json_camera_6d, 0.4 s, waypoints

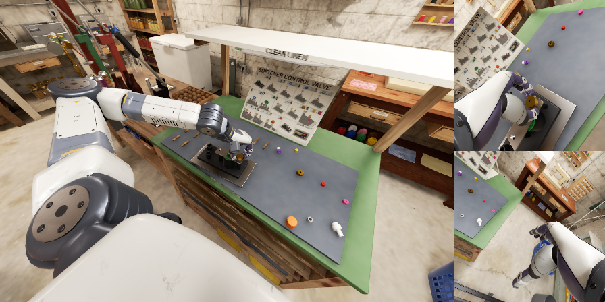R 421 212 86, 0 68 73, 60 -58 54, 96, tips 15 -12 123, 21 106 124, 4 106 125, -13 107 122, -28 104 102. L 50 20 586, -1 69 73, -87 36 -35, 28, tips 15 -25 124, 24 -68 126, 7 -68 125, -10 -41 66, -21 -39 59. Base. Head 37 47. Camera 1402, 0 -68 -73
{"right": {"position": [0.421, 0.212, 0.086], "rotation": [-0.798, -0.440, 0.411, 0.602, -0.584, 0.545], "gripper": 0.096, "thumb": [0.015, -0.012, 0.123], "index": [0.021, 0.106, 0.124], "middle": [0.004, 0.106, 0.125], "ring": [-0.013, 0.107, 0.122], "little": [-0.028, 0.104, 0.102]}, "left": {"position": [0.050, 0.020, 0.586], "rotation": [0.497, 0.634, -0.592, -0.868, 0.355, -0.348], "gripper": 0.028, "thumb": [0.015, -0.025, 0.124], "index": [0.024, -0.068, 0.126], "middle": [0.007, -0.068, 0.125], "ring": [-0.010, -0.041, 0.066], "little": [-0.021, -0.039, 0.059]}, "base": [0.000, 0.000, 0.000], "head": [0.646, 0.820]}

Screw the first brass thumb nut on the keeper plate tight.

{"right": {"position": [0.421, 0.212, 0.086], "rotation": [-0.798, -0.440, 0.411, 0.602, -0.583, 0.545], "gripper": 0.096, "thumb": [0.015, -0.012, 0.123], "index": [0.021, 0.106, 0.124], "middle": [0.004, 0.106, 0.125], "ring": [-0.013, 0.107, 0.122], "little": [-0.028, 0.104, 0.102]}, "left": {"position": [0.051, 0.019, 0.588], "rotation": [0.973, 0.167, -0.158, -0.230, 0.708, -0.668], "gripper": 0.027, "thumb": [0.015, -0.025, 0.124], "index": [0.024, -0.068, 0.126], "middle": [0.007, -0.068, 0.125], "ring": [-0.010, -0.041, 0.066], "little": [-0.022, -0.039, 0.059]}, "base": [0.000, 0.000, 0.000], "head": [0.645, 0.820]}
